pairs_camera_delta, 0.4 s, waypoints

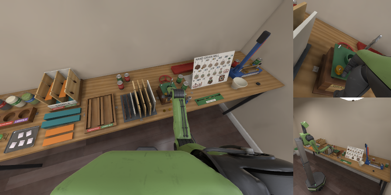R 175 -4 796, 0 53 85, 6 -85 53, 21, tips 15 22 124, 14 74 125, 6 43 74, -10 40 66. Base. Head 0 58. Camera 803, 0 -53 -85

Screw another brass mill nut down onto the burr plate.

position x=-24 y=+1 z=+0 rotation rx=+0.3 ry=-2.2 rz=-3.4 grip=-3 thumb thumb_x=+0 thumb_y=+0 thumb_z=+0 index index_x=+2 index_y=-6 index_z=+0 middle middle_x=+0 middle_y=+0 middle_z=+0 ring ring_x=+0 ring_y=+0 ring_z=+0 | base forward=+0 left=+0 turn_left=+0.0
